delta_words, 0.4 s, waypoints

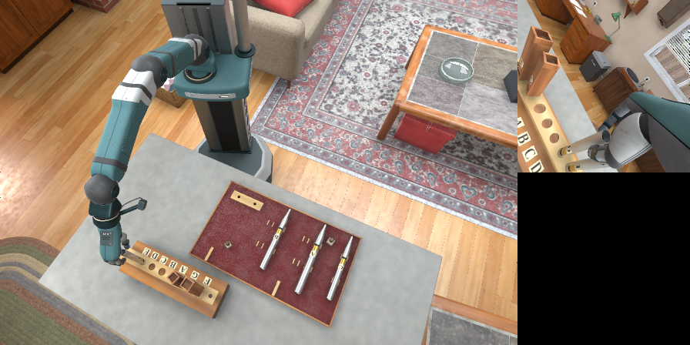R -438 894 198, -8 100 1, -10 0 -99, 11, tips 15 28 124, 15 66 126, 6 43 74. Base. Camera 1154, -5 89 45, 100 5 0

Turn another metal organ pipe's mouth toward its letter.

R right 0 tipaway 0 close 8t501504499i500493500m500500500 B500500500
